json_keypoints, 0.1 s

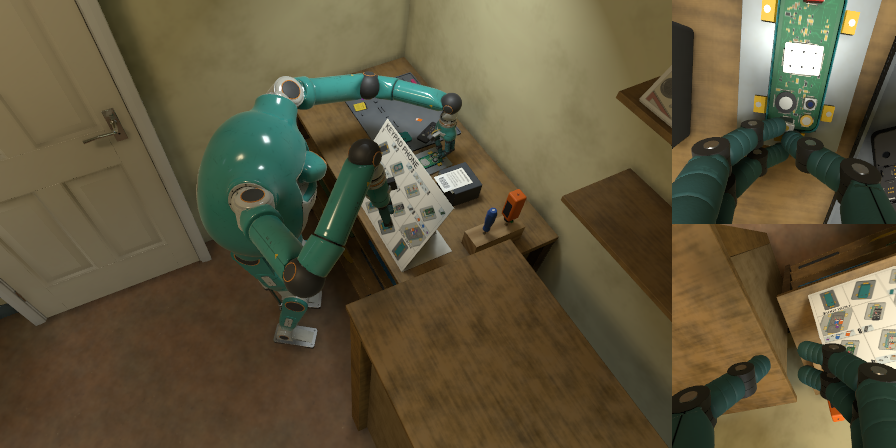R 391 -256 1236, 26 2 -97, -23 97 -4, 22, tips 0 -20 145, 12 19 146, -12 19 147. L 582 336 868, 0 0 -100, -62 78 0, 0, tips 0 7 145, 12 -7 147, -12 -3 145. Base. Camera 379 -1019 2275, -9 57 -82, 99 11 -3
{"right": {"points": [360.0, -258.1, 1351.8, 396.2, -276.0, 1236.9, 386.4, -235.2, 1235.1], "thumb": [0.0, -20.0, 145.4], "index": [11.5, 19.3, 146.1], "middle": [-11.5, 19.0, 146.5]}, "left": {"points": [581.3, 336.4, 987.6, 575.3, 343.9, 867.6, 587.8, 328.2, 867.6], "thumb": [0.0, 6.7, 144.7], "index": [11.5, -6.6, 146.9], "middle": [-11.5, -2.5, 145.4]}, "base": [0.0, 0.0, 0.000]}

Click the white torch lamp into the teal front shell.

{"right": {"points": [360.2, -258.2, 1351.5, 396.3, -276.3, 1236.6, 386.5, -235.2, 1234.8], "thumb": [0.0, -19.6, 145.5], "index": [11.5, 18.7, 146.3], "middle": [-11.5, 19.2, 146.6]}, "left": {"points": [581.3, 336.4, 987.0, 575.2, 343.8, 867.0, 587.9, 328.3, 867.1], "thumb": [0.0, 1.4, 142.5], "index": [11.5, -0.6, 144.4], "middle": [-11.5, 0.1, 144.3]}, "base": [-0.1, 0.1, 0.000]}
